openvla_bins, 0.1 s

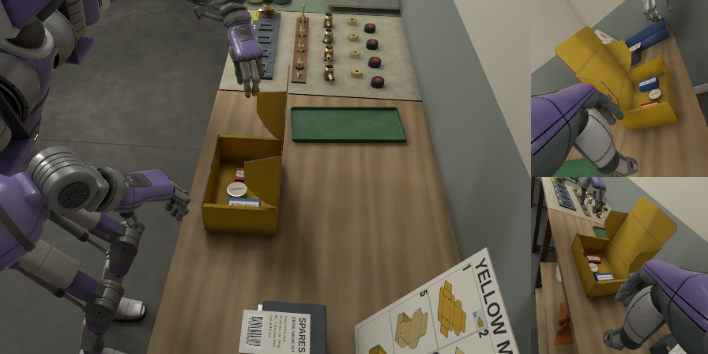R -191 68 819, 3 65 76, 76 -51 40, 46, tips 15 16 124, 21 77 125, 4 78 125, -13 77 121. L -49 -224 1149, 5 81 59, -38 -53 76, 60, tips 15 -10 124, 23 -85 125, 6 -85 125, -10 -40 66. Base. Camera 813, 1 -70 -71

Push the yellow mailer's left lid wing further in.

139 120 139 127 135 139 113 128 125 128 128 130 128 128 128 128 128 128 128 129 130 128 126 130 129 162 128 128 128 128 128 128 128 128 128 128 128 128 128 128 128
